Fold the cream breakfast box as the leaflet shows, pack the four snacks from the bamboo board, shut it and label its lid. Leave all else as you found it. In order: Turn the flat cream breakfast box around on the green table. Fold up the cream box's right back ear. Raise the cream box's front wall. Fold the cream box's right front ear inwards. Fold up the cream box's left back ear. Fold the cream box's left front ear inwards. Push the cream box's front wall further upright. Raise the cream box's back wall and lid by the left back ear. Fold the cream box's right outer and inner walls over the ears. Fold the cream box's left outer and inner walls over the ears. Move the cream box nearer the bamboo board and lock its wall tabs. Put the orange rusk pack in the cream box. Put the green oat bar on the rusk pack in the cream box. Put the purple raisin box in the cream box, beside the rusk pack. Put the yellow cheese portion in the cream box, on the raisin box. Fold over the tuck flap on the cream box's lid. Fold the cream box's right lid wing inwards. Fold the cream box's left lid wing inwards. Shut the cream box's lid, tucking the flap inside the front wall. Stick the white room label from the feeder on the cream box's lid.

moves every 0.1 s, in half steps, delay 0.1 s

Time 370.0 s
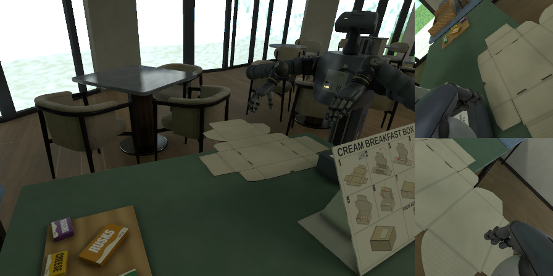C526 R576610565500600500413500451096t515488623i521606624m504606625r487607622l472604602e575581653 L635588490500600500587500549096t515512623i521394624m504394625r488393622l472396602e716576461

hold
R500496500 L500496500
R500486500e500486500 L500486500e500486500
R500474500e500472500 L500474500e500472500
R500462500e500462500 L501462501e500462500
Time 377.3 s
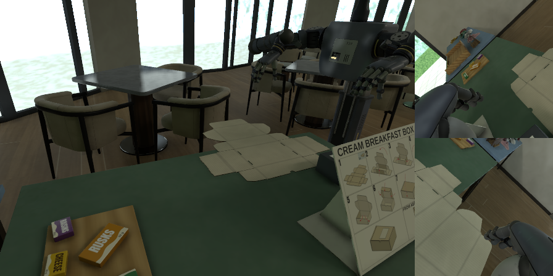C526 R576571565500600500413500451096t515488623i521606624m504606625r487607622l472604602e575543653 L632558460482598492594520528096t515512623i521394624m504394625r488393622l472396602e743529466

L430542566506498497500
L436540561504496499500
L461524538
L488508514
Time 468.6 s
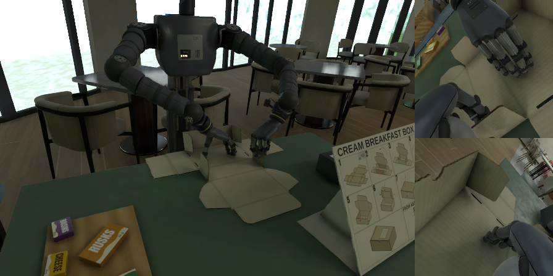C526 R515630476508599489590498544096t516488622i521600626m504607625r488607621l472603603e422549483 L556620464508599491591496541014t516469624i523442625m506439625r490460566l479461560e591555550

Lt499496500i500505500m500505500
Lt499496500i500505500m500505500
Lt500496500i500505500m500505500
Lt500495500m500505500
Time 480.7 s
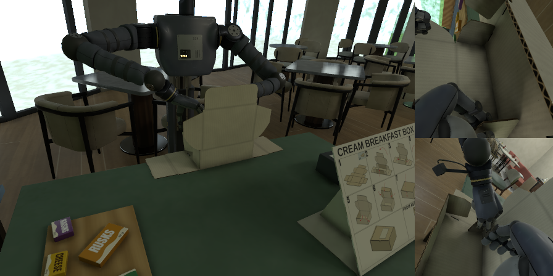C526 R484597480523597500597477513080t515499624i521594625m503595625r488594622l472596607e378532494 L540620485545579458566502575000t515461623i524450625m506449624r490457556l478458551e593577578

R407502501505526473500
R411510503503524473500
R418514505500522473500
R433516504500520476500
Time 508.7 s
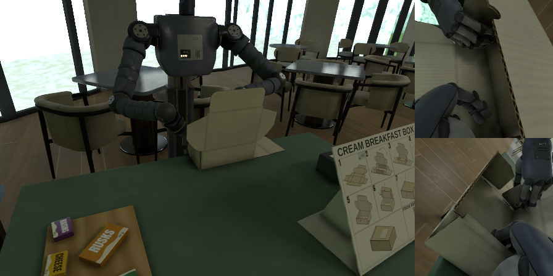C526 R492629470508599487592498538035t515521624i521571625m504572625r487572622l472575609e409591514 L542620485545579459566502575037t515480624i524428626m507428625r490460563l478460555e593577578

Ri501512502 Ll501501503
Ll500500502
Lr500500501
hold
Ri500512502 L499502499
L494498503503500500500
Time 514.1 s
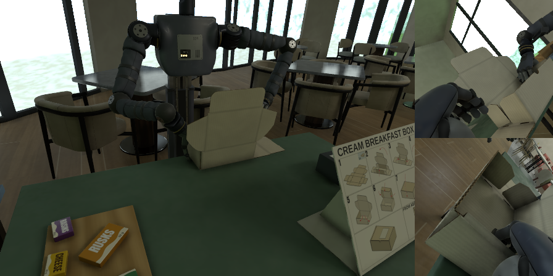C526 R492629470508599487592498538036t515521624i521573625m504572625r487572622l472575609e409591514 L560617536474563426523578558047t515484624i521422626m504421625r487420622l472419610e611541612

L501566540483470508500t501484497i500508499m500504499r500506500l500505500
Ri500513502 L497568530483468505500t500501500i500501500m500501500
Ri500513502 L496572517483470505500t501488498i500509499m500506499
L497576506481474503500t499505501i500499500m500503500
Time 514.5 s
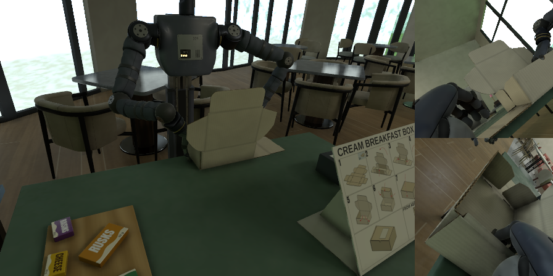C526 R492629470508599487592498538036t515521624i521572625m504572625r487572622l472575609e409591514 L560631543490551414507586550036t515477624i521428625m504424625r487426622l472424610e606560604

L500576494483478502500t500493499i500504499
L504572483484482501500t499506501i500497500
L511560471487486501500m500501501
L516546461490490501500i500497501
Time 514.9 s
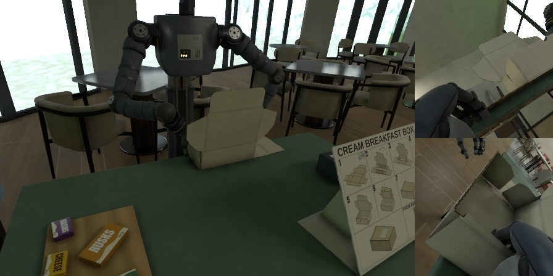C526 R492629470508599487592498538036t515521624i521572626m504572625r487572622l472575609e409591514 L561645540501539408500592539035t515477624i521428625m504426625r487426622l472424610e595579599

L520530454
L524516449500498500500
L527506446
L525502445
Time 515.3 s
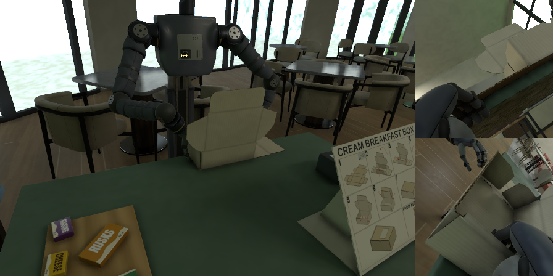C526 R492629470508599487592498538036t515521624i521572626m504572625r487572622l472575609e409591514 L566649530504537407499593537038t514480624i521427626m504427626r487426622l472424610e592582595

Ri500514501 L519502458
L509502481
hold
hold
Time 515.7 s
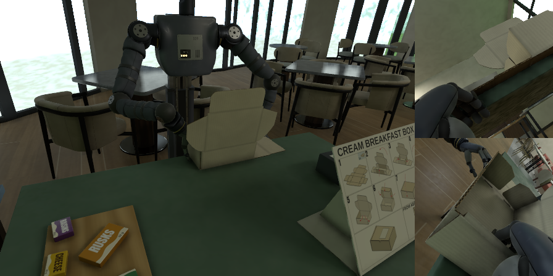C526 R492629470508599487592498538036t515521624i521572625m504572625r487572622l472575609e409591514 L568649526504537407499593537038t514480624i521427626m504427626r487426622l472424610e592582594

Lm500500499
Le498504510
Le494508529
L500504497m500499500e492510542
Le491510543
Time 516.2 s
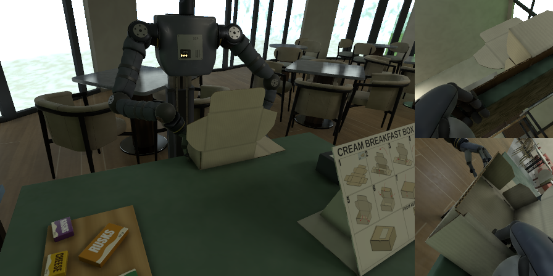C526 R492629470508599487592498538036t515521624i521573625m504572625r487572622l472575609e409591514 L568649525504537407499593537038t514480624i521427626m504427625r487426622l472424610e591583599

Le490510542
Le487510542
Le483512540
Le481512539
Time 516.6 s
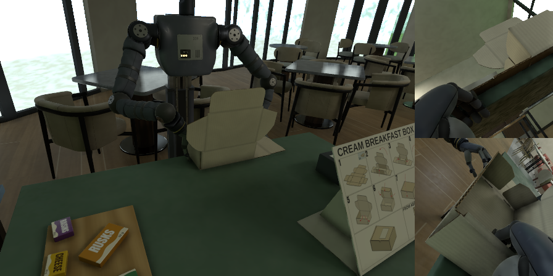C526 R492629470508599487592498538036t515521624i521572625m504572625r487572622l472575609e409591514 L568649525504537407499593537038t514480624i521427626m504427625r487426622l472424610e588585608

Ri501513501 Le478512539
L502502496e477514537
Le474514537
Ri501513502 Le472514534
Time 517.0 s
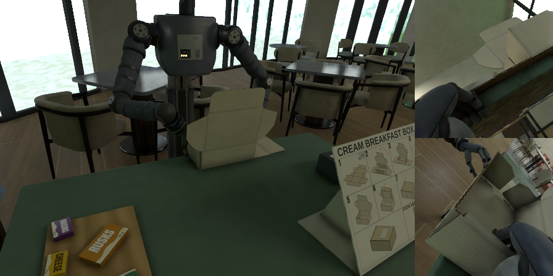C526 R492629470508599487592498538036t515521624i521573625m504572625r487572622l472575609e409591514 L568649525504537407499593537038t514480624i521427626m504426625r487426622l472424610e583588616

Le470514533
Le466516531
Le463516531
Le463516528
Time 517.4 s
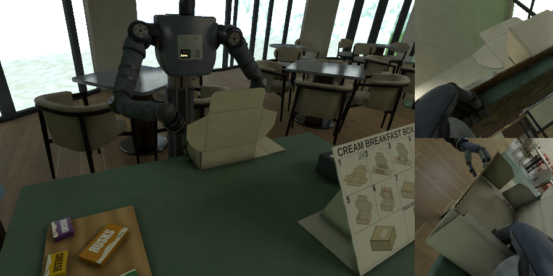C526 R492629470508599487592498538036t515521624i521573626m504572625r487572622l472575609e409591514 L568649525504537407499593537038t514480624i521427626m504426625r487426622l472424610e576591623

Le461516525
Le458516522
Ri500513501 Le457516521
Le454518518
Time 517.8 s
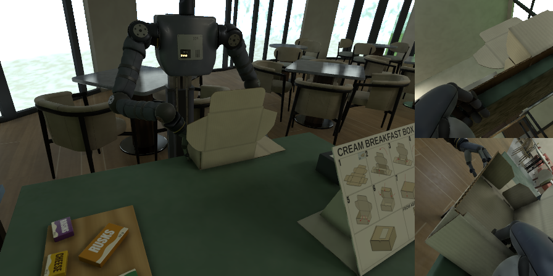C526 R492629470508599487592498538036t515521624i521573626m504572625r487572622l472575609e409591514 L568649525504537407499593537038t514480624i521427626m504426625r487426622l472424610e568594628

Le453518513
Ri500513502 Le453516511
Le453516508
Le452516503
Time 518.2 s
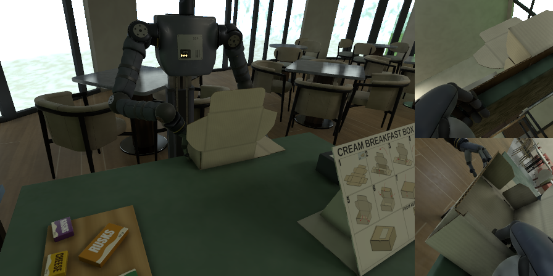C526 R492629470508599487592498538036t515521624i521572625m504572625r487572622l472575609e409591514 L568649525504537407499593537038t514480624i521427626m504426625r487426622l472424610e557598631

Le450516502
Le450516499
Le451514494
L503500497e454512494
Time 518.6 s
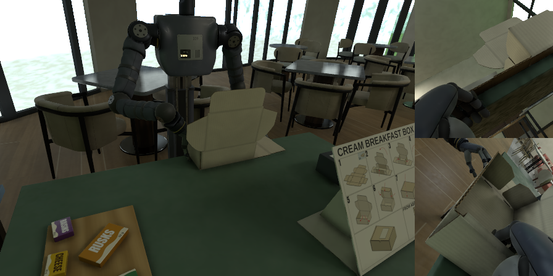C526 R492629470508599487592498538036t515521624i521572626m504572625r487572622l472575609e409591514 L568649525504537407499593537038t514480624i521427626m504426625r487426622l472424610e547601630

L506486497500502500500e476502506
L510468499500506500500e503492521
L511456501503508500500e523480534
Ri501513500 L510448496506512500500m500500501e532474535
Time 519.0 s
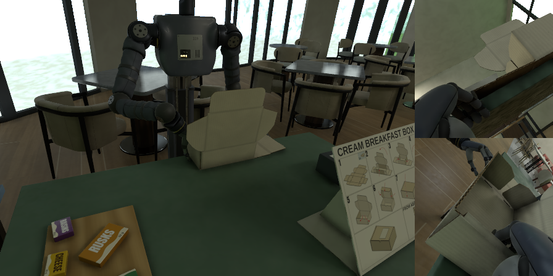C526 R492629470508599487592497538036t515521624i521572626m504572625r487572622l472575609e409591514 L569644526501537407500593537038t514480624i521427626m504427625r488428621l472424610e546600634

L506442492508516500500
L502436487510520499500r500496501
L495430480510526499500
L488430478513530499500r500499500
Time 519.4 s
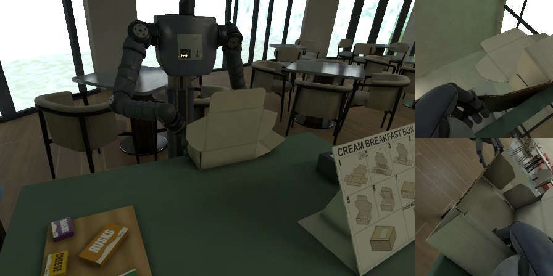C526 R492629470508599487593498538037t515521624i521574625m504572625r487572622l472575609e409591514 L569631525490543410505590543038t514480624i521427626m504427626r488426622l472424610e557592641

L481430474513532496500
Ri501510502 L473434468514532495500r500501500
Ri501509502 L468438462516532494500
R499526501500500506500 L461444457515534492500
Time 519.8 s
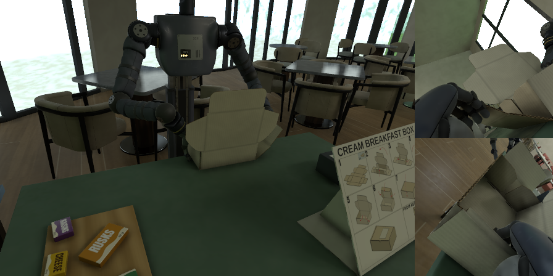C526 R492629470508599487593498538038t515521624i521575625m504572625r487572622l472575609e409591514 L563616520471552420519585549037t514480624i521428625m504427626r488426622l472424610e578581639

Ri501506502 L455456457512534492500
L452466457509534489500e568468435
R496528501i501504501 L452476457506534486500i501498500e556476427
Ri501503501 L452484457505532485500e547480424
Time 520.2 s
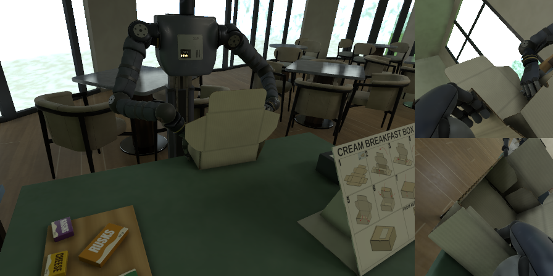C526 R493629470508599487593497538038t515521624i521577626m504572625r487572622l472575609e409591514 L553608512457561433538579548037t515480624i521428625m504427626r488426622l472424610e593573626

Ri501502500 L456494464505532485500i501497500
Ri502501500 L459504473504532483500i500497500
Ri502501500 L464512479505532482500
Ri502500501 L467516484508530482500i500495501
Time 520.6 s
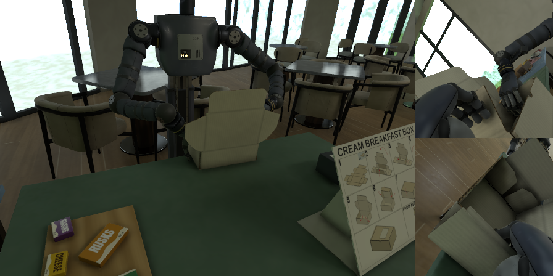C526 R493629470508599487593497538038t515521624i521576625m504572625r487572622l472575609e409591514 L544607506451569446557572539037t515480624i521429625m504427626r488426622l472424610e600570610

Ri501500501 L472518487511524479500
Ri501499501 L478520488514518474500i501496501
L485520487516514470500
Ri501498501 L489518485517510468500
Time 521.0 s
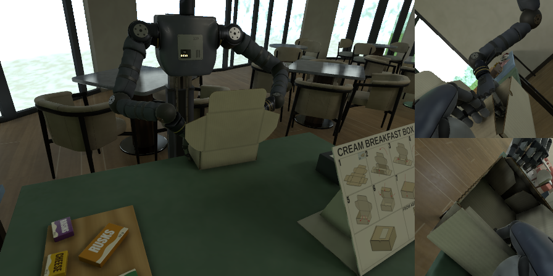C526 R493629470509599487593497538038t515521624i521575626m504572625r487572622l472575609e409591514 L539611504456581460575557534040t514480624i521425625m504427626r488426622l472424610e604565599

Ri501498501 L491518487518504470500t501499500
Ri501497501 L491518487518500467500i500502500
L491524487518498467500i499501500r500501500l500501500
Ri501496500 L492532488518496467500t500494499i499503499m500501500r500505500l500505500
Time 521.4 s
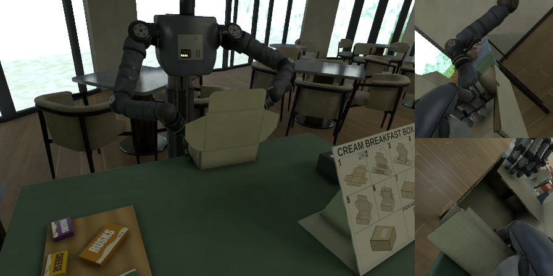C526 R493629470509599487593497537037t515521624i521575626m504572625r487572622l472575609e409591514 L538613503476593472587534537041t515482624i522424626m504427624r488426622l472424610e607558589

L496540490517496471500t500491499i499504499
L498544491515496472500
Ri501496500 L498538491512496478500i500502500
Ri501496500 L499530496509498483500t501493499i500502500m500502500r500501499
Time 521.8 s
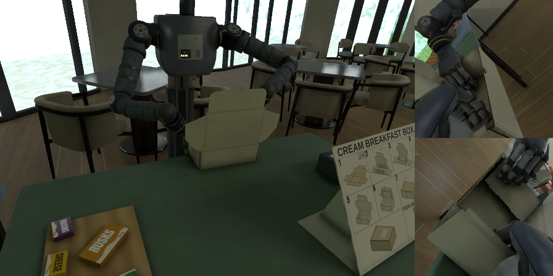C526 R493629470509599487593497538037t515521624i521574626m504572625r487572622l472575609e409592514 L539620502498598483590509543035t514478624i521428625m504428624r488431622l472429610e606557581

Ri501495500 L500530497508498488500t501492499i500503500r500502499l500501500
L503530497506498492500r500501500l500502500
L503522497503500494500t501497500i500501500r500500501
Lt501499500i500499500m500500501
